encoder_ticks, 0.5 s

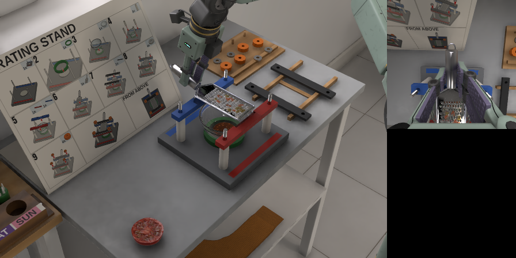R joints 24 110 -77 111 -80 89 72, 634 279 139, 24 10 -97, 31 -95 -2, 21. Torso joints 584. Base. Camera -204 772 882, 63 -38 -68, -51 -86 0
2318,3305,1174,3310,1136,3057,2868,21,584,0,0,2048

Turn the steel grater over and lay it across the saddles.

2315,3305,1164,3313,1131,3054,2887,12,584,0,0,2048
